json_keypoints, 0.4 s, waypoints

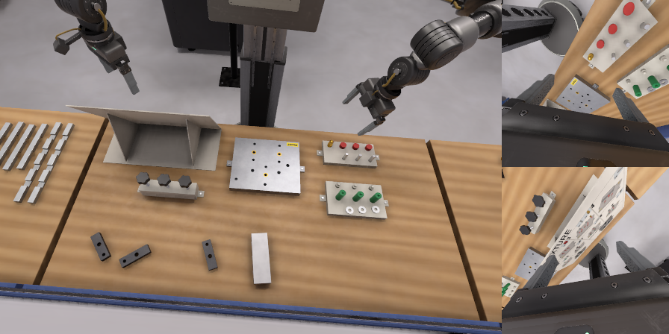R 431 -360 333, 0 0 -100, -56 -83 0, 110. L 349 337 209, -4 -29 -96, 89 43 -17, 110. Base. Camera 942 57 857, -48 -4 -88, -14 99 3
{"right": {"points": [430.4, -360.2, 452.5, 467.3, -306.6, 332.6, 393.9, -413.9, 332.5]}, "left": {"points": [354.4, 372.1, 323.8, 407.0, 364.8, 198.1, 291.7, 309.0, 220.3]}, "base": [0.0, 0.0, 0.000]}

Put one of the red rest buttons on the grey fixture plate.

{"right": {"points": [430.0, -359.9, 453.1, 466.1, -305.6, 333.2, 394.2, -413.9, 333.0]}, "left": {"points": [368.2, 361.5, 331.6, 427.9, 359.3, 208.9, 301.0, 332.3, 216.5]}, "base": [0.3, 0.0, 0.000]}
